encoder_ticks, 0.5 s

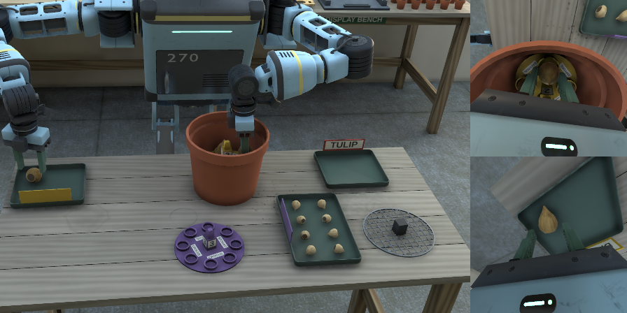R joints 92 88 -81 114 -98 75 45, 379 -480 819, 0 -1 -100, 31 95 -1, 53. L joints 120 29 -99 115 -92 87 -10, 425 100 886, 2 8 -100, 99 -11 1, 39. Torso joints 395. Base. Camera 1711 -147 1780, -81 14 -58, 13 99 5
3092,3054,1122,3343,933,2899,2556,53,3418,2373,923,3356,999,3034,1933,39,395,0,0,2048

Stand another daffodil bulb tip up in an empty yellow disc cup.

3053,3032,1101,3318,904,2847,2566,53,3390,2369,904,3349,963,3015,1936,35,395,0,0,2048
